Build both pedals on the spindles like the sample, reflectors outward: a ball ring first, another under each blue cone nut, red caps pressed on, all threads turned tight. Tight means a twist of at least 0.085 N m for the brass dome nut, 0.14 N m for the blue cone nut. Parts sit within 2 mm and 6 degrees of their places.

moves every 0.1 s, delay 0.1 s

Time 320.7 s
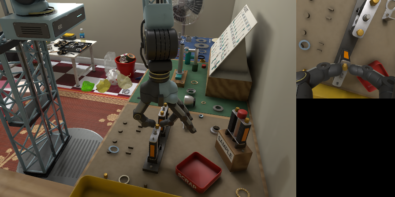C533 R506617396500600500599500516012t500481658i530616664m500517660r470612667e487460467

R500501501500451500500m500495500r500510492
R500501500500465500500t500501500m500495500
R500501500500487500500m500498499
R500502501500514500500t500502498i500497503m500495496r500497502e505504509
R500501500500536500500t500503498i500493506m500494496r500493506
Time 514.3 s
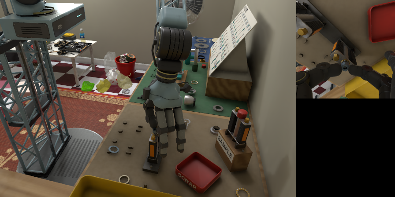C533 R505616389487599491549499413012t500480658i530595676m500516660r470596676e503489493

R499503500507460500500t500499500m500502500
R500502500506459499500t500499500m500502500e491477480
R499502500506460499500t500496500m500503500
R499502500506460499500t500496500m500503500
R500501500505460499500e488479477
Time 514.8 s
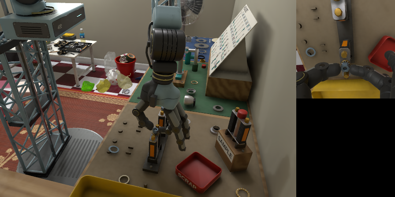C533 R505616389492600495594506467018t500477658i530595676m500519659r470597676e499478484

R500500500504459498500t500501500i500519489m500500501r500516490
R500501500504459498500t500506500i500529481m500496500r500527481e486479477
R499501500504460497500
R499502500503461497500t500505500m500495500e485482477
R500501500502474498500t500500499m500499500r500505496
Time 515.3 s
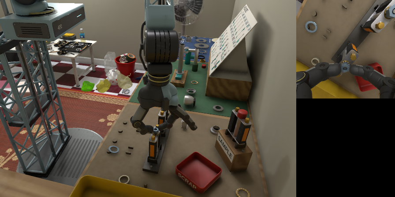C533 R505617389499600499591502540015t500479658i530622659m500518660r470621659e492467471

R500502501501492499500t500501499i500498502m500496498r500498502
R500502500500515500500i500495504r500494505
R500501499500534500500t500503499i500494505m500495498r500493506e509510513
R500501500500544500500i500493506r500492506
R500502500500546500500i500494505r500492506e511514516
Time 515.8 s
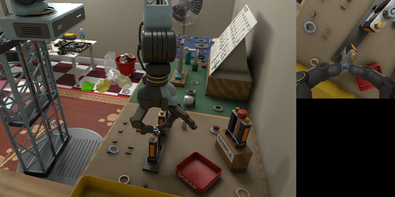C533 R505616389500600500597500525014t500479657i530619661m500516660r470618662e491466469

R500502500500546500500i500493505r500492505
R500502500500545500500t500503499i500493504r500494504e509514514
R500502499500545500500i500494504
R499502499500545500500e508514512
R499502500500544500500
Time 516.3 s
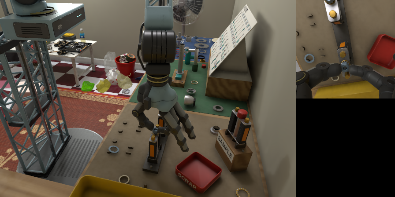C533 R505616389500600500583500445013t500480657i530609668m500516660r470609669e496473476

R500502500500543500500e507513511
R500502500500535500500t500502500m500497499
R500502500500504500500t500501500m500499500e501502502
R500502500500473500500t500499500m500501500e496492495
R500503500500458500500i500501500
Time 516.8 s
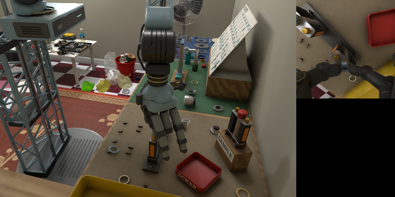C533 R505616389500600500553500415013t500480657i530608669m500516660r470609669e499479481

R500503500500455500500t500498500m500501500e493486489
R500502500500455500500t500498500m500501500
R500501501500455500500t500497500i500499500m500503500e492486489
R500501501500455500500t500497500e486479482
R500501500500455500500t500502500i500516488m500499500r500516488
